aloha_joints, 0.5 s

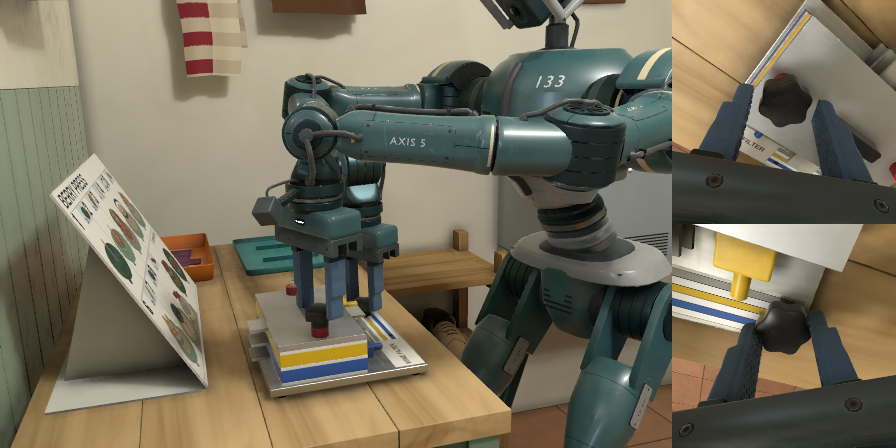R joints 96 18 -108 97 -85 73 -115, 431 -30 41, -1 1 -100, 19 -98 -1, 36. L joints 86 14 -80 57 82 -95 48, 590 97 110, 0 -1 -100, 11 -99 1, 46. Torso joints 353. Base. Camera 977 726 381, -54 -81 -23, -83 56 -4
[1.501, 0.245, -1.388, 0.992, 1.432, -1.664, 0.845, 0.42, 1.675, 0.319, -1.885, 1.687, -1.487, 1.272, -1.999, 0.33, 0.353, 0.000, 0.000, 0.000]

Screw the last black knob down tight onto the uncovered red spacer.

[1.495, 0.242, -1.390, 0.986, 1.428, -1.657, 0.841, 0.06, 1.673, 0.319, -1.887, 1.686, -1.489, 1.271, -2.000, 0.00, 0.353, 0.000, 0.000, 0.000]
